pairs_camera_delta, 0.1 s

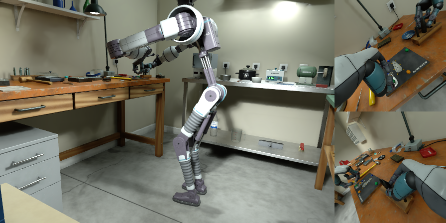R -223 -411 2369, -4 73 -68, -100 -2 4, 3, tips 22 43 152, 24 76 154, 9 55 79. L -274 -344 2103, -7 97 24, 76 21 -61, 4, tips 24 -40 133, 27 -73 136, 9 -56 79. Base. Camera 1069, 4 -98 -21

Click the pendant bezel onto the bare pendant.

R: position x=+0 y=+0 z=+0 grip=-3 thumb thumb_x=+5 thumb_y=+28 thumb_z=-11 index index_x=+5 index_y=-28 index_z=-12 middle middle_x=+0 middle_y=+0 middle_z=+0 | L: position x=+0 y=+0 z=+2 grip=-4 thumb thumb_x=+1 thumb_y=-5 thumb_z=-2 index index_x=+1 index_y=+4 index_z=-2 middle middle_x=+0 middle_y=+0 middle_z=+0 | base forward=+0 left=+0 turn_left=+0.0
